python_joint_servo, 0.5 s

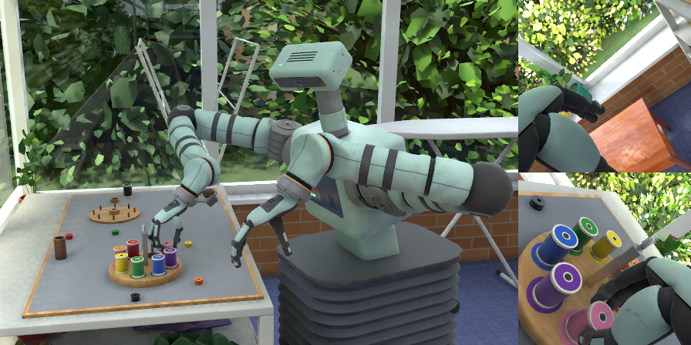R joints 103 64 -90 130 76 -90 127, 498 -120 66, 2 1 -100, 100 -1 2, 23, tips 12 20 105, 20 56 105, 5 57 105. L joints -25 103 59 124 111 -82 66, 452 360 212, 0 0 -100, -100 0 0, 81, tips 13 10 103, 18 -89 104, 3 -90 105. Torso joints 140. Base. Camera 871 1299 634, -39 -89 -25, -92 40 0
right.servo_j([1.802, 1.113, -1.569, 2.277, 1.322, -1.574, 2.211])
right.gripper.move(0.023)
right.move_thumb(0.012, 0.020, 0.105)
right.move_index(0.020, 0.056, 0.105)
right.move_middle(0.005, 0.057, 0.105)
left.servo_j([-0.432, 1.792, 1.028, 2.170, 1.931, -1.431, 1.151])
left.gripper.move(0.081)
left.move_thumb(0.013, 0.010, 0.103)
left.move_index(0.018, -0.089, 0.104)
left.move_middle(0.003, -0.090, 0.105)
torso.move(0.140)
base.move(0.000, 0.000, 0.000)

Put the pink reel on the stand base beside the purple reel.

right.servo_j([1.827, 1.130, -1.558, 2.287, 1.358, -1.579, 2.199])
right.gripper.move(0.036)
right.move_thumb(0.013, 0.014, 0.105)
right.move_index(0.020, 0.064, 0.105)
right.move_middle(0.005, 0.064, 0.105)
left.servo_j([-0.432, 1.792, 1.029, 2.170, 1.931, -1.432, 1.152])
